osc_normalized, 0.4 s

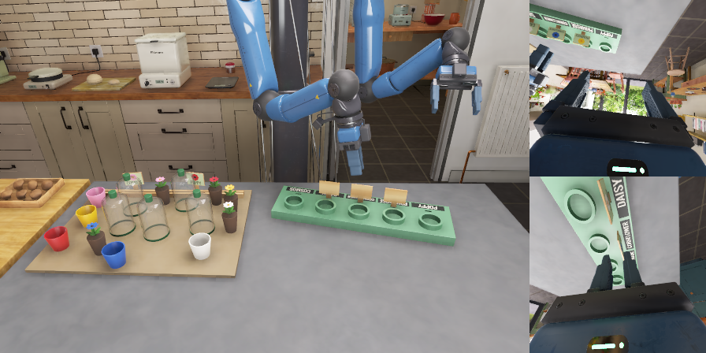R 490 -21 1025, 16 17 -97, -79 61 -2, 23. L 462 284 1141, 64 -37 -67, 50 87 0, 94. Base. Camera 1232 -470 1487, -84 22 -50, 27 96 -4

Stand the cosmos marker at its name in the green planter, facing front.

[-0.133, -0.364, 0.101, 0.048, -0.074, -0.396, 0.52, 0.000, 0.000, 0.000, 0.000, 0.000, 0.000, -1.00, 0.000, 0.000, 0.000]
